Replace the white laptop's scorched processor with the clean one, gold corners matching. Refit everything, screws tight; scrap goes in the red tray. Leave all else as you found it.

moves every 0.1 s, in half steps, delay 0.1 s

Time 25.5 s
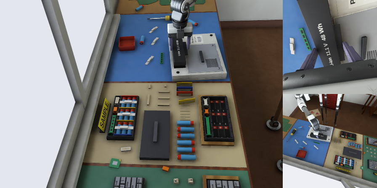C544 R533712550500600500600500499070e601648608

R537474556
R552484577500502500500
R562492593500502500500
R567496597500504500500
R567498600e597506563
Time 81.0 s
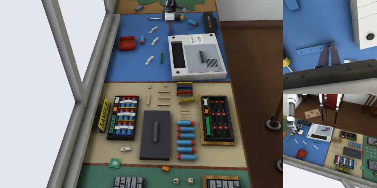C544 R525724609500600500491500400008e609636617

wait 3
R499500502
R500504500
R503508500
R503508500
R502506501
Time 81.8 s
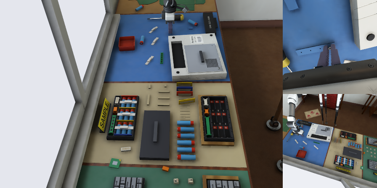C544 R526724609500600500491500400008e610636617

R502508501
R502510501
R502510501
hold
hold
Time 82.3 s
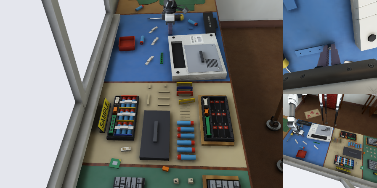C544 R525725609499600500492500400008e609637617

R502502501500500500510
R502502501500500500505
hold
hold
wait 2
R498496499
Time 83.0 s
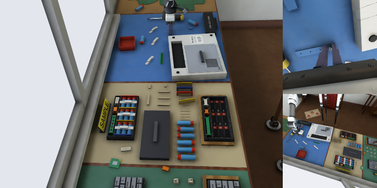C544 R526726609500600500491500400013e610637617

R500472497500504500500
R504446490500510500500
R519436463500520500500
R536446431500530500500
R550468406500538500500
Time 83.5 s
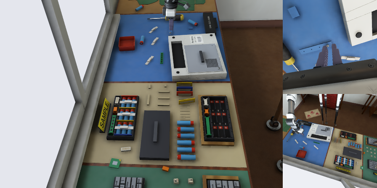C544 R529715602499600500479500402013e612628618

R555486397500542500500
R558498394498544499500
R558500394498544499500
R557500391498544499500
R557500391500544500500
